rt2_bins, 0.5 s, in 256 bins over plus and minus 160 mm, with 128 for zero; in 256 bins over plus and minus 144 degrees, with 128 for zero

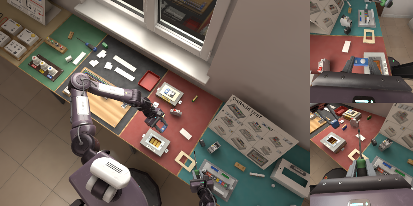R 417 -179 168, 41 58 -71, 82 -58 0, 26. L 456 133 143, 13 -68 -72, -98 -18 0, 42. Base. Camera 146 -132 1508, 26 28 -92, 75 -66 1

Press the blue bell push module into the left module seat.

0 128 128 128 128 128 128 255 68 134 97 128 128 131 179 128 128 128
